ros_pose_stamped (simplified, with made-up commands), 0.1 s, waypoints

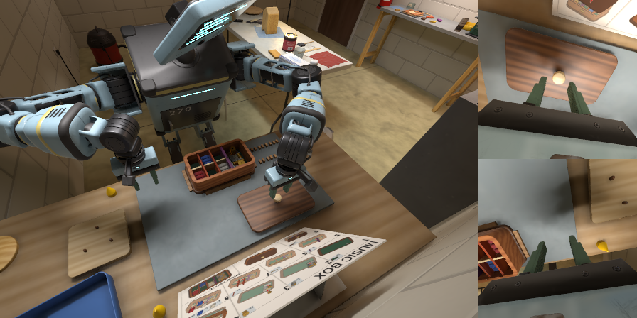R 426 -251 120, -1 0 -100, -1 -100 0, 45. L 612 124 84, 0 1 -100, 0 -100 -1, 42. Base. Camera 880 -180 681, -57 31 -76, 45 89 3
right_pose: {position: {x: 0.4258, y: -0.2513, z: 0.1198}, orientation: {x: 1.000, y: -0.003, z: -0.005, w: 0.002}}
right_gripper: {position: 0.0451}
left_pose: {position: {x: 0.6116, y: 0.1240, z: 0.0838}, orientation: {x: -1.000, y: 0.002, z: 0.001, w: 0.004}}
left_gripper: {position: 0.0421}
base: {forward: 0.0000, left: 0.0000, turn_left: 0.000}

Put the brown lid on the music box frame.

right_pose: {position: {x: 0.4259, y: -0.2502, z: 0.1200}, orientation: {x: 1.000, y: -0.007, z: -0.006, w: 0.004}}
left_pose: {position: {x: 0.6134, y: 0.1222, z: 0.0739}, orientation: {x: -1.000, y: 0.002, z: 0.001, w: 0.004}}
